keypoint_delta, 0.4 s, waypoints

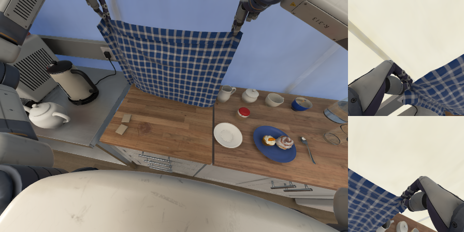R 229 176 507, 8 95 31, 24 -32 92, 0, tips 14 39 125, 23 49 125, 5 51 125, -10 43 56, -22 42 51. L -302 177 653, 8 95 31, -25 32 -91, 0, tips 14 -40 125, 25 -48 125, 6 -50 125, -10 -43 56, -22 -42 51. Base. Camera 590, 0 83 56, 100 0 0

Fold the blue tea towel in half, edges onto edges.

R506461520504497513504495513t506535483i496483492m500485491r499500500l501499500 L503462510501499508502493515t505465482i493515493m498516490r500500500l501501500 B500500500
